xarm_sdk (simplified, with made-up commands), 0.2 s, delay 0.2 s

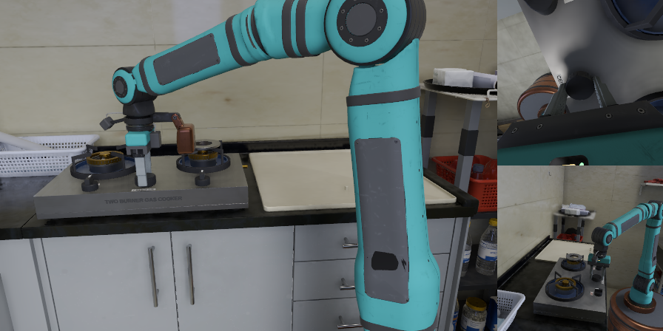R 462 470 90, 0 0 -100, 100 -5 0, 48. Camera -461 302 402, 95 -9 -30, -10 -99 -2
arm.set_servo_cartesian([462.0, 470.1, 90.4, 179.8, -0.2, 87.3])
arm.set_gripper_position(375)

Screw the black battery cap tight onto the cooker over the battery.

arm.set_servo_cartesian([461.8, 469.2, 88.9, 179.9, -0.2, 64.0])
arm.set_gripper_position(300)
